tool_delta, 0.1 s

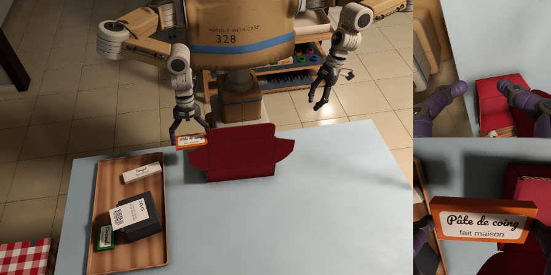R -121 933 786, 3 97 -24, 99 0 13, 107, tips 0 -62 147, 0 62 148. L 315 877 881, -31 92 -23, 11 -20 -97, 34, tips 0 25 146, 0 -25 147. Base. Camera 1054, -5 76 65, 100 7 0

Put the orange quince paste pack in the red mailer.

R490551504500500502485t500508501i500488502 L500500500500500500500t500500500i500500500 B500500500
